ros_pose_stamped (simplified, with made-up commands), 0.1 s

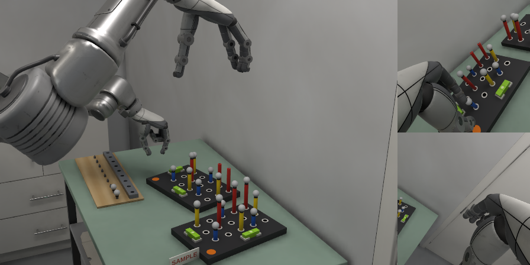R 538 -427 564, 0 0 -100, 100 0 0, 104, tips 9 -10 133, 25 112 135, 7 113 135, -11 113 131. L 638 195 142, 1 0 -100, -99 13 -1, 14, tips 15 -29 134, 16 -72 136, 7 -46 77, -11 -43 71. Base. Camera 148 -1282 792, 37 86 -36, 92 -40 0
right_pose: {position: {x: 0.5378, y: -0.4266, z: 0.5644}, orientation: {x: -0.707, y: -0.707, z: 0.000, w: 0.001}}
right_gripper: {position: 0.1037}
right_thumb: {thumb_x: 0.0088, thumb_y: -0.0100, thumb_z: 0.1331}
right_index: {index_x: 0.0249, index_y: 0.1122, index_z: 0.1349}
right_middle: {middle_x: 0.0065, middle_y: 0.1127, middle_z: 0.1353}
right_ring: {ring_x: -0.0114, ring_y: 0.1131, ring_z: 0.1313}
left_pose: {position: {x: 0.6383, y: 0.1948, z: 0.1421}, orientation: {x: -0.660, y: 0.752, z: -0.004, w: 0.005}}
left_gripper: {position: 0.0144}
left_thumb: {thumb_x: 0.0150, thumb_y: -0.0287, thumb_z: 0.1342}
left_index: {index_x: 0.0165, index_y: -0.0725, index_z: 0.1356}
left_middle: {middle_x: 0.0072, middle_y: -0.0462, middle_z: 0.0773}
left_ring: {ring_x: -0.0107, ring_y: -0.0432, ring_z: 0.0712}
base: {forward: 0.0000, left: 0.0000, turn_left: 0.000}

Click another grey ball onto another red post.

right_pose: {position: {x: 0.5384, y: -0.4270, z: 0.5638}, orientation: {x: -0.707, y: -0.707, z: 0.001, w: 0.001}}
left_pose: {position: {x: 0.5863, y: 0.2034, z: 0.1263}, orientation: {x: -0.657, y: 0.754, z: 0.000, w: 0.002}}
left_thumb: {thumb_x: 0.0145, thumb_y: -0.0289, thumb_z: 0.1341}
left_index: {index_x: 0.0163, index_y: -0.0720, index_z: 0.1356}
left_middle: {middle_x: 0.0062, middle_y: -0.0462, middle_z: 0.0794}
left_ring: {ring_x: -0.0107, ring_y: -0.0432, ring_z: 0.0713}
base: {forward: 0.0000, left: -0.0001, turn_left: 0.000}
